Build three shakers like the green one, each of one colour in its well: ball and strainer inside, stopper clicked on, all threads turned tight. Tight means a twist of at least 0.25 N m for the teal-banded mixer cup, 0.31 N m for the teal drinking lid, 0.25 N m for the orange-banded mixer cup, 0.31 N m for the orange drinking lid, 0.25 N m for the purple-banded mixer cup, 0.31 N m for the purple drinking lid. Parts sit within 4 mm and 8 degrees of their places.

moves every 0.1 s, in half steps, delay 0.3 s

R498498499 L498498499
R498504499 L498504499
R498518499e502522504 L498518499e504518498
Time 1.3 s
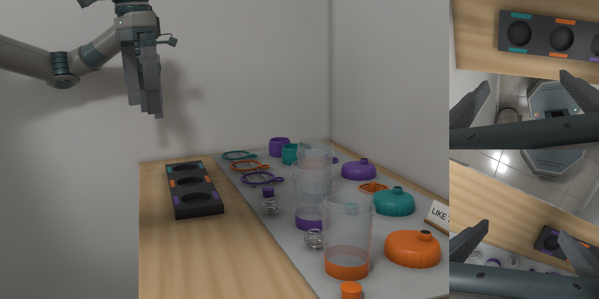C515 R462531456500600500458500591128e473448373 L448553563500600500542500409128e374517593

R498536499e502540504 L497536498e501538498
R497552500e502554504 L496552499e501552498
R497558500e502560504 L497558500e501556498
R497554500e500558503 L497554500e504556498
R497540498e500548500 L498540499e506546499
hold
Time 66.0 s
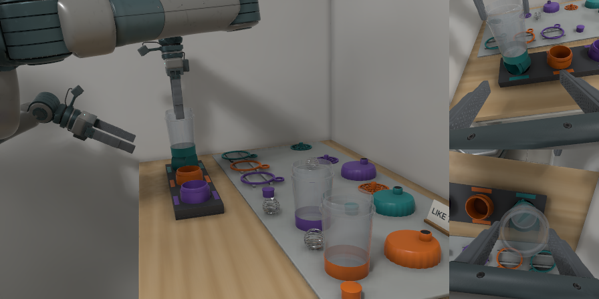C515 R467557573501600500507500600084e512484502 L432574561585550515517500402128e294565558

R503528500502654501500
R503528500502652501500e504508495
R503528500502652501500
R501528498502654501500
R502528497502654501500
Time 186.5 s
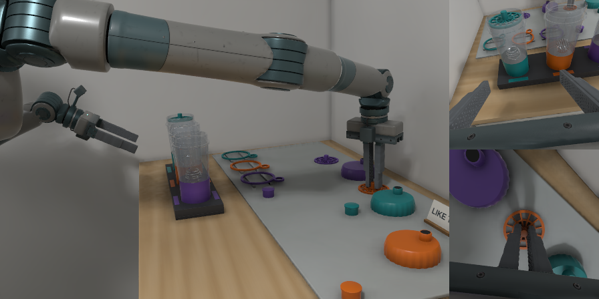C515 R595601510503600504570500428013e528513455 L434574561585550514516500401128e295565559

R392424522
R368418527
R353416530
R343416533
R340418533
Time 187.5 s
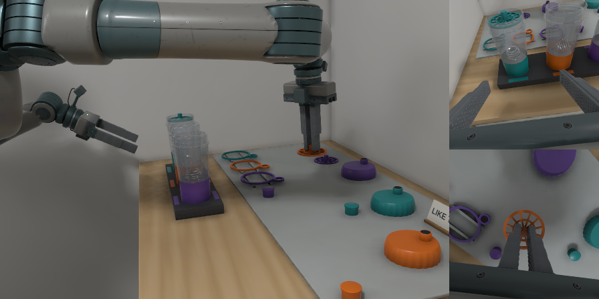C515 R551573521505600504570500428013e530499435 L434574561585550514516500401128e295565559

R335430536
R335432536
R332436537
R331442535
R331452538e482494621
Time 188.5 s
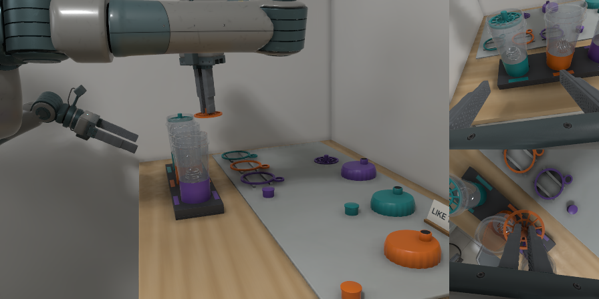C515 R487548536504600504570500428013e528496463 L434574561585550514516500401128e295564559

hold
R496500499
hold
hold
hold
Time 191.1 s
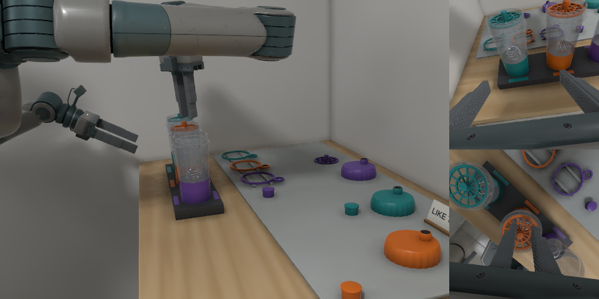C515 R479551542505600505570500428027e526499472 L434574561585550514516500401128e295564559

R661554557513496487500
R658560554513496487500
R658564554513496487500
R657566556513496487500
R655570555513496487500
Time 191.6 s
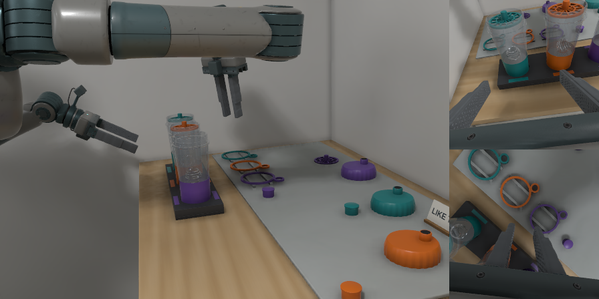C515 R514559554512598513572500431035e528501463 L434574561585550514516500401128e296565559

R654572556514498485500e489526530
R652572555514498485500
R652572555514496485500
R649572553514496488500
R642568549514496488500
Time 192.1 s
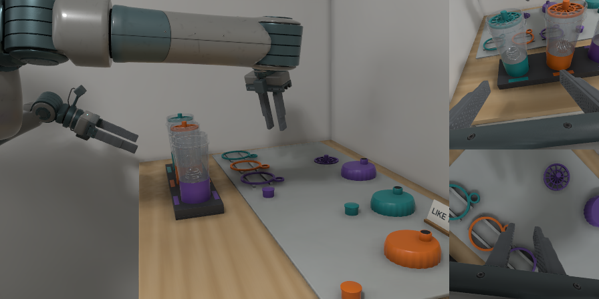C515 R547573566519596521574500432035e526506467 L434574561585550514516500401128e296565559

R613556540511498489500
R582540528
R545522517505500494500
R519508508504500495500
hold
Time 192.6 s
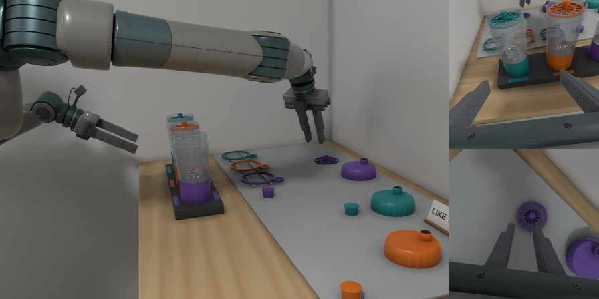C515 R574586575524593529575501434035e522512478 L434574561585550514516500401128e296565559

hold
hold
hold
R501516506
R504534511
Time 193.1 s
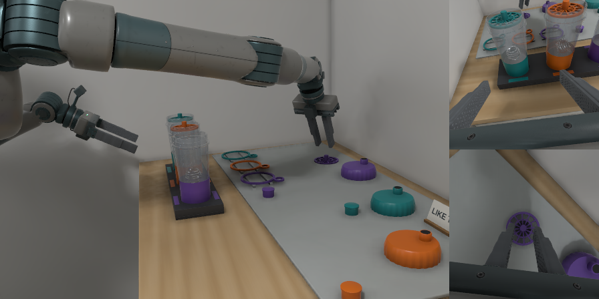C515 R580590577526591531575500434035e520514483 L434574561585550514516500401128e296565559

R504550511
R502554507
R499540502
R497522498
R495508496
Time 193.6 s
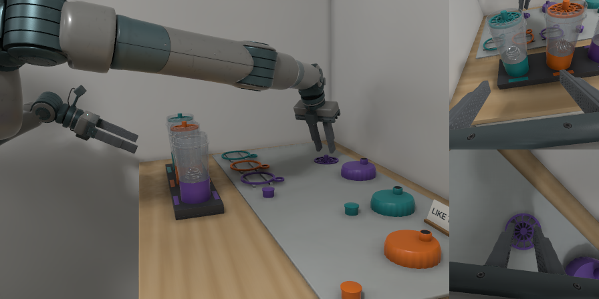C515 R581596579526591531575500434035e517516487 L434574561585550514516500401128e296565559

R497500498500500500466
R497498498
hold
hold
R495492496
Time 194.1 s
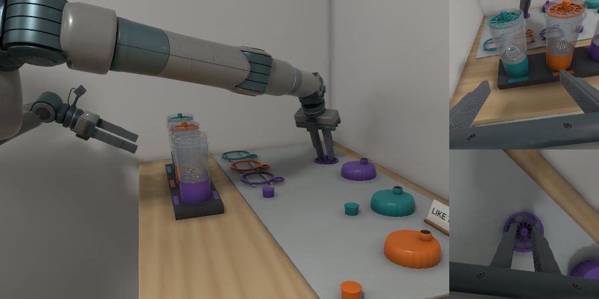C515 R581600579526591531575500434014e515519490 L434574561585550514516500401128e296565559

R492478494501498498500
R486460489501494498500
R467446477500488500500
R447440464500480500500
R430438450500474500500
R411432436499468502500
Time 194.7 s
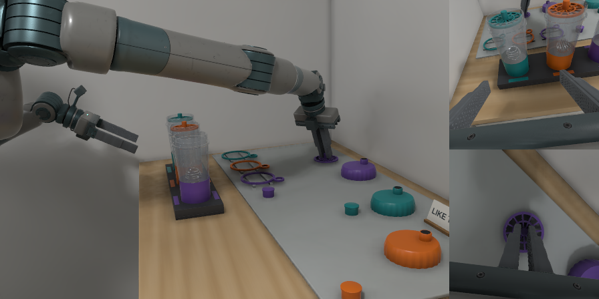C515 R580597578526591532577500436013e518517484 L434574561585550514516500401128e296565559

R392426424500464503500
R378420415500458503500
R369418408499456502500
R366418406498454503500
R364420404498454503500
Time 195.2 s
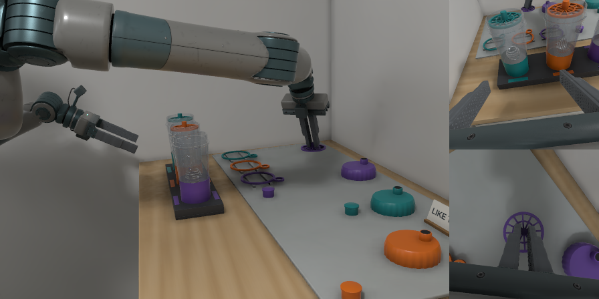C515 R567585569521591536587499450013e526511464 L434574561585550514516500401128e295565559

R362422403498454503500
R364424402499454502500
R362426400499452502500
R362428400499452502500
R359430401500452503500
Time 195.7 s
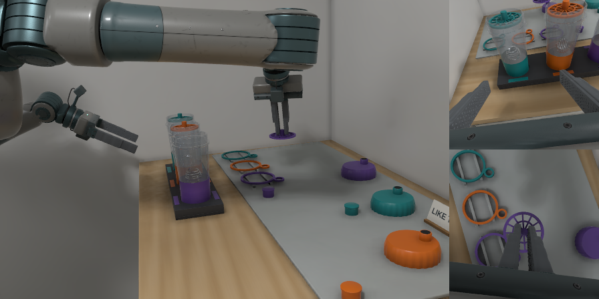C515 R537567548508591540598499482013e530500433 L434574561585550514516500401128e295565559

R359434398500454503500
R357438397498454503500
R357444397498454503500
R359456398499454502500
R363472399499456502500
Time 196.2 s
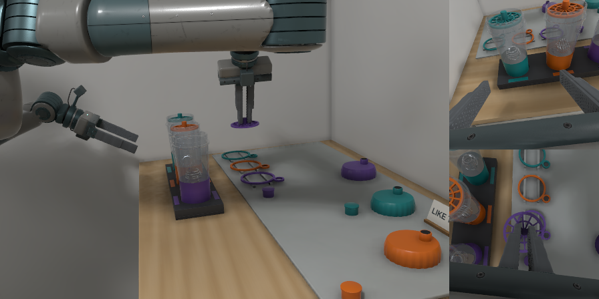C515 R511555530496591541599499512013e528493418 L434574561585550514516500401128e295565559

R390494417499462502500
R423516443499472502500
R456520468499482502500
R478514486
R491504495
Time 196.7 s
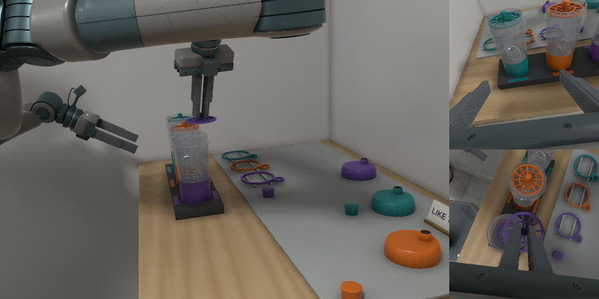C515 R484547510484591538591499541013e524487405 L434574561585550514516500401128e296565559

hold
hold
R497512500
R497528500
R497538500
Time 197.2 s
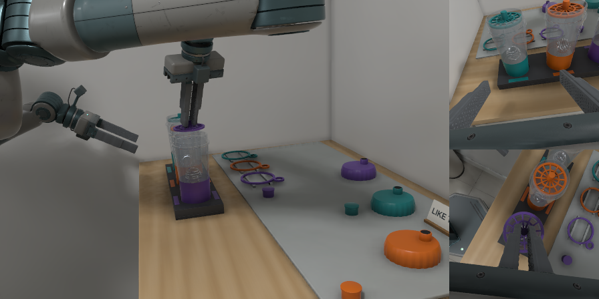C515 R479550506480591536587500548013e524487403 L434574561585550514516500401128e296565559

R498538499
R497526498500500500500
hold
hold
hold
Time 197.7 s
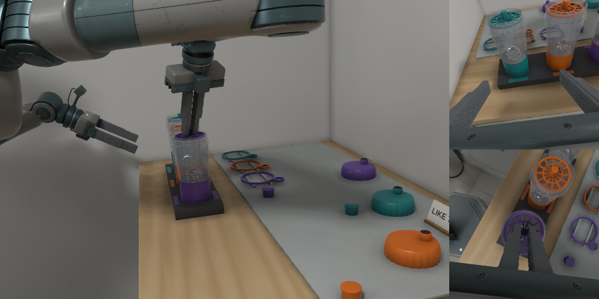C515 R479556506480591536587500548013e524487404 L434574561585550514516500401128e296565559

hold
R497500500500500500514
hold
hold
hold
R497488498
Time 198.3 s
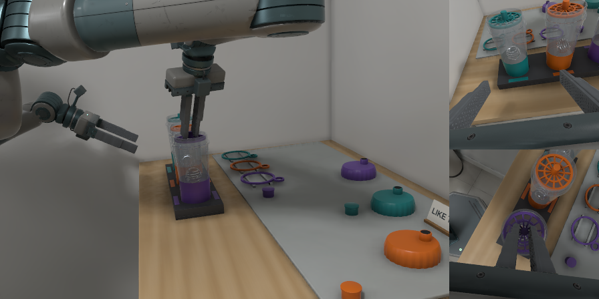C515 R478557506480591536587500549027e524488404 L434574561585550514516500401128e296565559

R497470498
R513454510498500499500
R541446532495500496500
R572458561491500495500
R593486585489500494500
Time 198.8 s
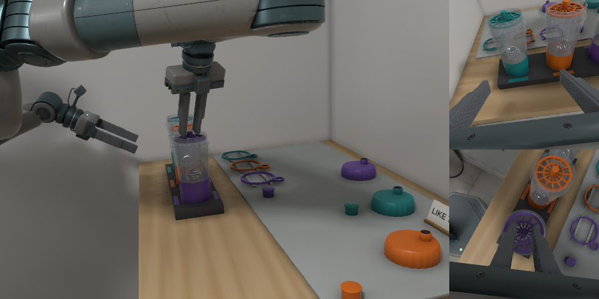C515 R479555506480591536587500548027e524487404 L434574561585550514516500401128e296565559

R603516603489500494540e528536610
R601536611488500493540e524534622
R593548618489500491540e517538635
R581556624489500491540e511540643
R569562630490500490540
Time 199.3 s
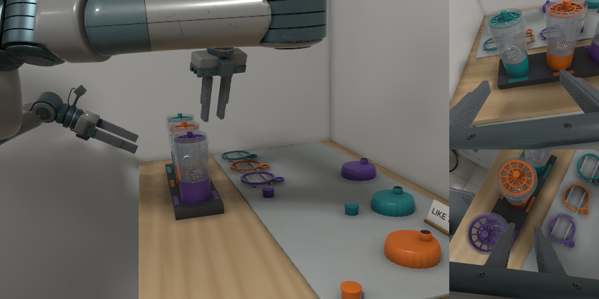C515 R495551521482594529587501549050e528492417 L434574561585550514516500401128e296565559

R558566634489500489512
R546570637489502489500
R533572640489502489500
R519574642490500490500
R506574642490500490500
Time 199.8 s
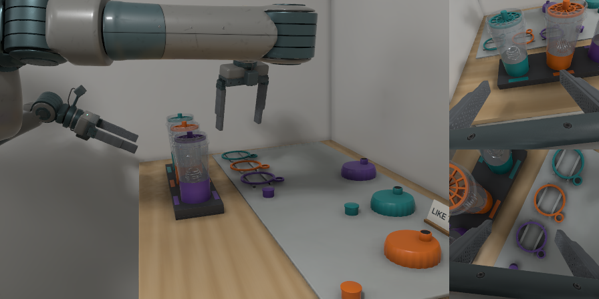C515 R513565551487597520587502549116e530502452 L434574561585550514516500401128e296565559

R495574643490500490500
R482572643490500490500
R472570640490500490500
R466566635490500490500
R464556614492500491500
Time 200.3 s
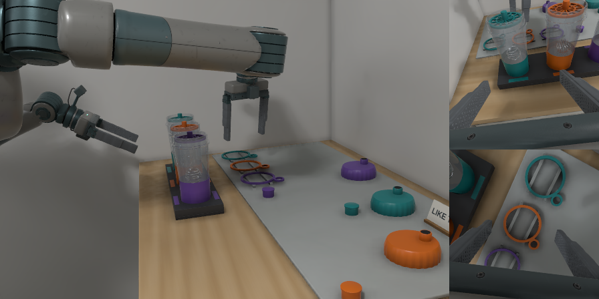C515 R516579577491599512587502549116e522509480 L434574561585550514516500401128e296565559

R469542585495500491500
R479526552
R488512526499500494500
hold
R499500502
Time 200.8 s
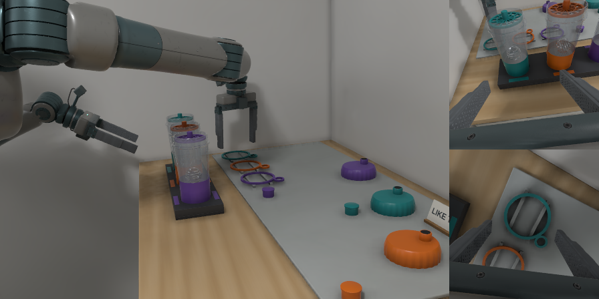C515 R510591602496600505587502549116e501513513 L434574561585550514516500401128e296565559

hold
hold
R496514502
R495532506
R495546504
R496548502
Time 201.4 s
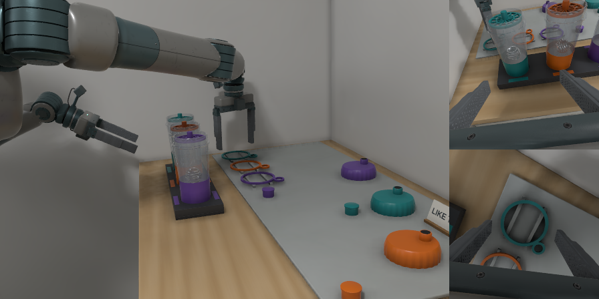C515 R509592604497600505587500549116e496514518 L434574561585550514516500401128e296565559

R498536499
R497522498
hold
R498502496500500500479
hold
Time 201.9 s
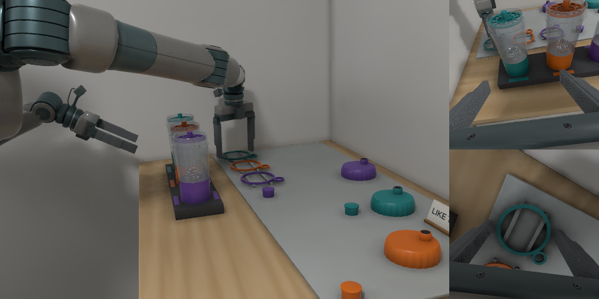C515 R509601606497600504587500549116e491518520 L434574561585550514516500401128e296565559

hold
hold
R497494498
R497480498
R497458498503494500500
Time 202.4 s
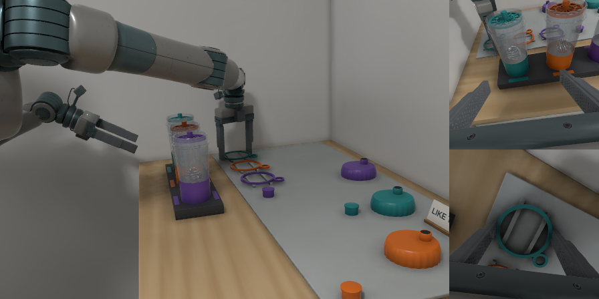C515 R509602605497600504587500549098e491518521 L434574561585550514516500401128e296565559

R495420494503480500500
R490386490503466502500
R478358483504456505500
R467348474504450505500
R451348462504446505500
R438354449504444505500
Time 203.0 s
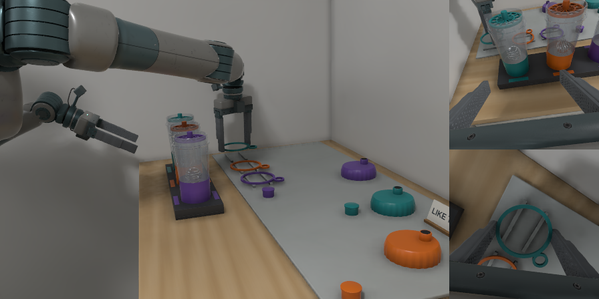C515 R508592605497600506582499557098e496513517 L434574561585550514516500401128e296565559

R421368436502444507500
R406386422501444508500
R392410411501444508500
R382432404501444508500
R378460400499446507500
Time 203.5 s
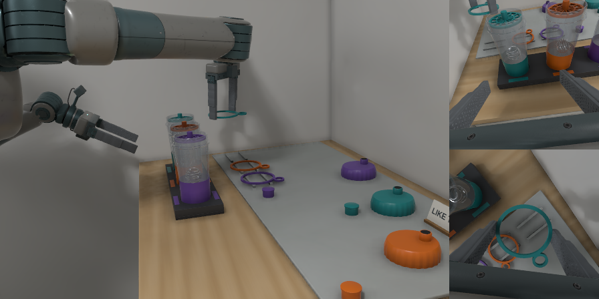C515 R498562598492599507556499583098e507501508 L434574561585550514516500401128e296565559

R382482404498450509500
R406504422497460508500
R435516447498470506500
R464516472
hold
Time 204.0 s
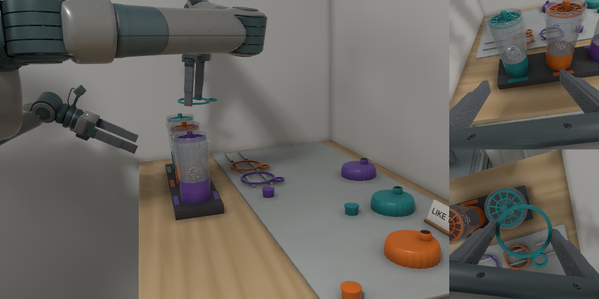C515 R475549579485599504520499598098e514498498 L434574561585550514516500401128e296565559

hold
hold
hold
hold
hold
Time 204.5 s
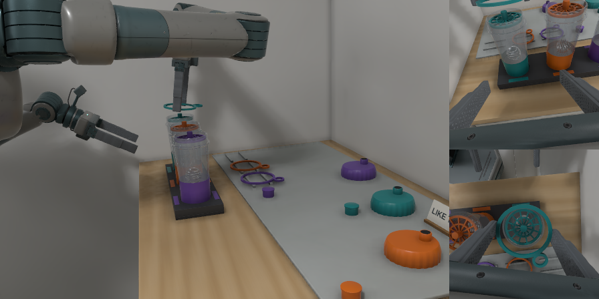C515 R467551573482598501507500600098e515500497 L434574561585550514516500401128e296565559

R498500499
R500500497
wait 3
R497514498
R497528498
R497532498
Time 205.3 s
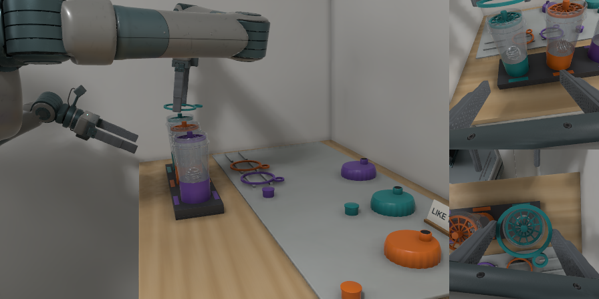C515 R467551573482598501507500600098e515500496 L434574561585550514516500401128e296565559

R497526498
R493514499
R490508500
R490510500
R494516498501500496500
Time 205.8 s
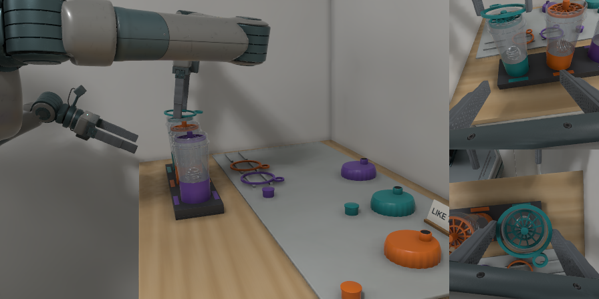C515 R467557573482598501507500600098e515503496 L434574561585550514516500401128e296565559

R500520497499500484500e491496515
R501522498498500476500
R501518498499500479500
R498516499
R498510499
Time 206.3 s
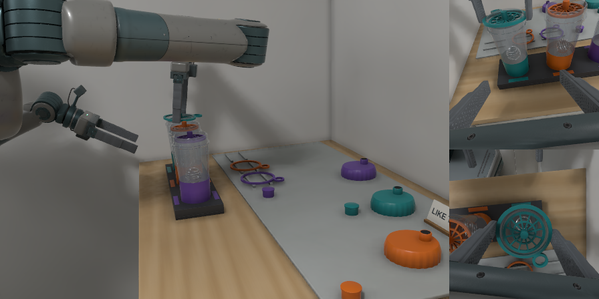C515 R466560573487599501507500600098e514504497 L434574561585550514516500401128e296565559

hold
hold
hold
R498498499500500500512
hold
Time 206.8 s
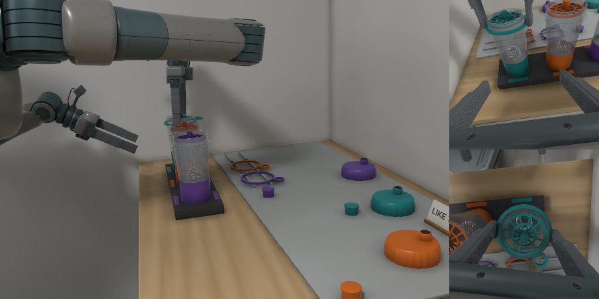C515 R467563573494600500507500600098e513503499 L434574561585550514516500401128e296565559

hold
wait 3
R497496498
R497478498
R502456497
R526432500501510498500
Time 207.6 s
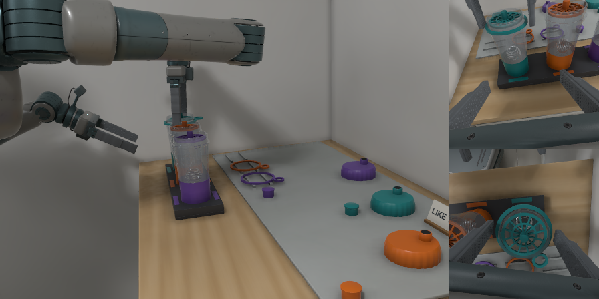C515 R467563573494600500507500600110e513503499 L434574561585550514516500401128e296565559

R558424500500522497506
R600456502500534497500
R631506501500542497500
R648554499498548496500
R648584499498552496500
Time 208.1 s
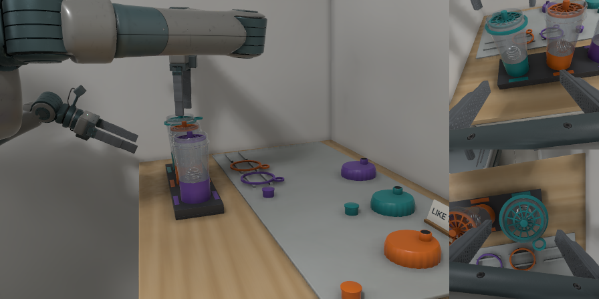C515 R475552573495600501517500599116e515498497 L434574561585550514516500401128e296565559

R638604498499552494500
R624620500499552494500
R601634500499550494500
R580640499499548494500
R550620498499538494500
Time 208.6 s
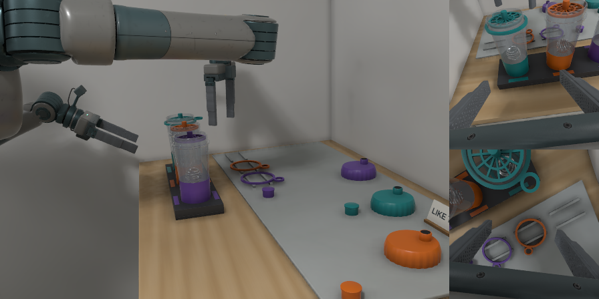C515 R504569573497600501551501586116e519504488 L434574561585550514516500401128e296565559

R525590497501528496500
R508552499
R498522499501508498500
hold
hold
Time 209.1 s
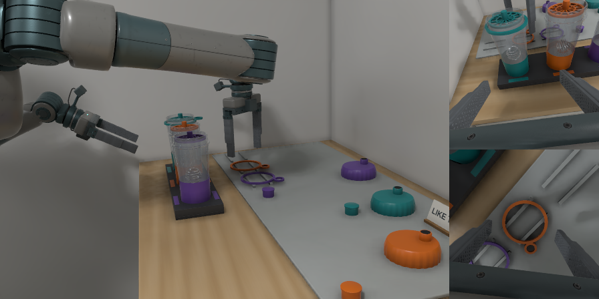C515 R516591573499600500571500570116e517514488 L434574561585550514516500401128e296565559

R498498499
R498498499
R497508500
R497524500
R496538502
R497546500
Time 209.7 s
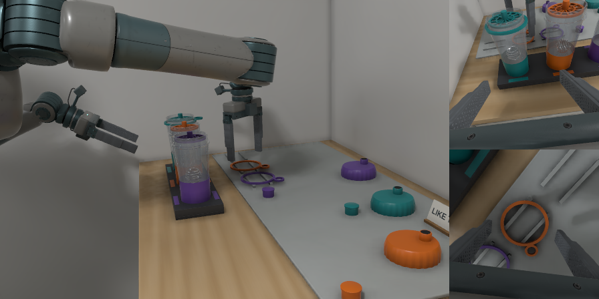C515 R516593573500600500572500569116e517514488 L434574561585550514516500401128e296565559

R497542500
R498530499
R497516500
hold
R497500498500500500479
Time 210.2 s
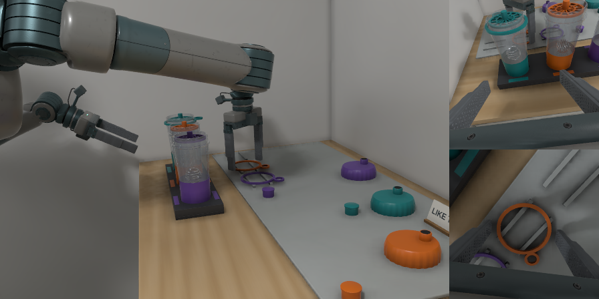C515 R515601573500600500572500569116e516518489 L434574561585550514516500401128e296565559

hold
hold
hold
R497488498
R497470498500496500500
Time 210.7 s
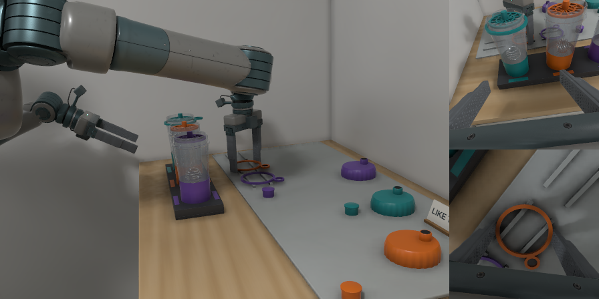C515 R515602573500600500572500569099e515519489 L434574561585550514516500401128e296565559

R494438498502488501500
R491400495503472502500e517452491
R483368489503460502500e522438484
R473350479502452504500e524428478
R457346467502448507500e523436477
R443350456502446507500e522438472
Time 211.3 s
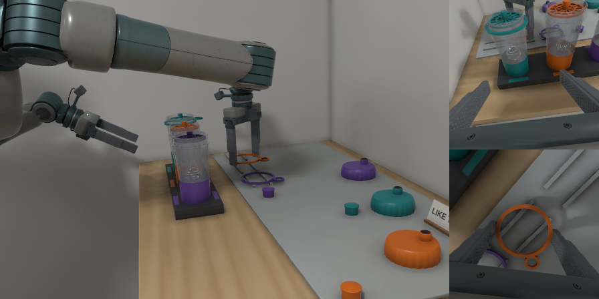C515 R515594573499600501567500574099e517515488 L434574561585550514516500401128e296565559

R427362441501444508500
R410378427499444507500
R397400415499444507500
R384422405499444507500
R379448398499446507500
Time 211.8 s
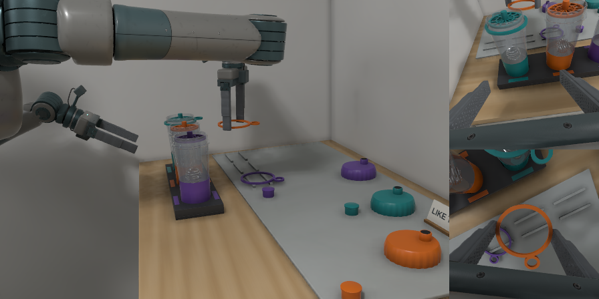C515 R505562565494600503532499595099e524499479 L434574561585550514516500401128e296565559

R377474397497448508500
R393496409497454508500
R420512433497464508500
R449518458496478505500
R473512479498488503500
